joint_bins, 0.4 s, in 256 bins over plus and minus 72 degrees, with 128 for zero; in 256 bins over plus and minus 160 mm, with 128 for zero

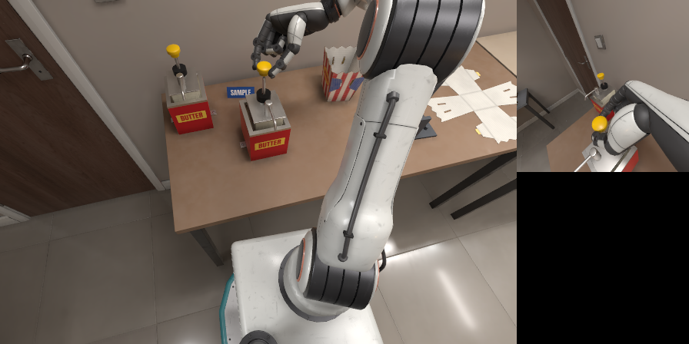R joints 21 28 84 17 110 -88, 582 24 1097, -51 56 -65, 78 62 -7, 19, tips 21 38 176, 22 93 178, 10 64 89, -15 61 79, -31 59 72. Torso joints 498. Base. Head -10 60. Camera 8 144 1548, 49 -9 -87, -17 -98 0

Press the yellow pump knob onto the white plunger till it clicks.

128 128 128 128 128 128 7 129 128 128 128 128 128 128 128 128 128 128 128 128 128 128 128 128 128 128 128 128
